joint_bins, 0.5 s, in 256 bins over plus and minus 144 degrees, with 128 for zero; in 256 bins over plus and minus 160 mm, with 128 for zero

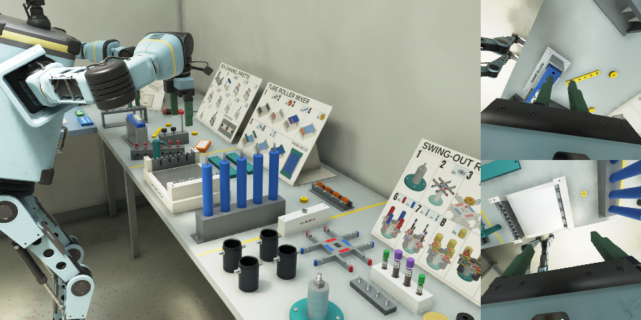R joints 133 72 -101 117 -78 98 -135, 395 -365 1093, 0 0 -100, 0 -100 0, 110. L joints 96 66 -83 112 83 -88 -21, 434 343 949, 0 0 -100, 93 38 0, 30. Torso joints 467. Base. Camera -63 -1651 1508, 42 82 -38, 89 -45 0

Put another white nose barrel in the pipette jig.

128 128 128 128 128 128 128 255 126 132 130 115 129 130 140 69 128 128 128 128
